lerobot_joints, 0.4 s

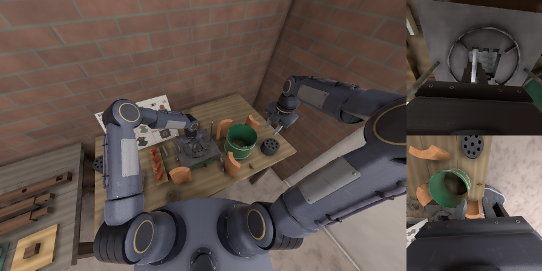R joints 3 13 -9 96 -19 68 54, 426 -346 1105, 0 0 -100, -86 -51 0, 36. L joints -4 65 20 84 -50 51 74, 506 32 863, -2 -1 -100, 37 -93 0, 10. Torso joints 588. Base. Camera 46 -5 1593, 60 -4 -80, -6 -100 0
{"right_j1.pos": 3.4, "right_j2.pos": 13.0, "right_j3.pos": -9.0, "right_j4.pos": 96.1, "right_j5.pos": -19.1, "right_j6.pos": 67.6, "right_j7.pos": 54.2, "right_grip.pos": 33, "left_j1.pos": -4.2, "left_j2.pos": 64.6, "left_j3.pos": 19.9, "left_j4.pos": 84.5, "left_j5.pos": -49.8, "left_j6.pos": 51.2, "left_j7.pos": 74.2, "left_grip.pos": 9, "t1.pos": 587.6, "forward.pos": 0.0, "left.pos": 0.0, "turn_left.pos": 0.0}

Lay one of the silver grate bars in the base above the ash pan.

{"right_j1.pos": 3.4, "right_j2.pos": 13.0, "right_j3.pos": -9.0, "right_j4.pos": 96.1, "right_j5.pos": -19.1, "right_j6.pos": 67.6, "right_j7.pos": 54.2, "right_grip.pos": 33, "left_j1.pos": -4.2, "left_j2.pos": 64.7, "left_j3.pos": 19.8, "left_j4.pos": 84.4, "left_j5.pos": -49.8, "left_j6.pos": 51.1, "left_j7.pos": 74.2, "left_grip.pos": 23, "t1.pos": 587.6, "forward.pos": 0.0, "left.pos": 0.0, "turn_left.pos": 0.0}
